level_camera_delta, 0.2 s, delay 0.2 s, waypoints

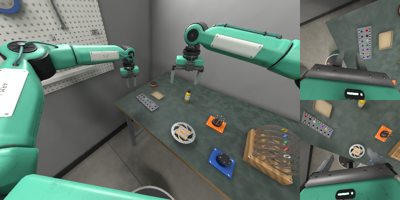R 176 274 452, 0 100 0, 99 0 -14, 110. L -127 383 587, 0 100 0, 95 0 32, 37. Camera 572, 0 67 75, 100 0 0

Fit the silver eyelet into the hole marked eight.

R500500500500500500500 L590590550501471500489
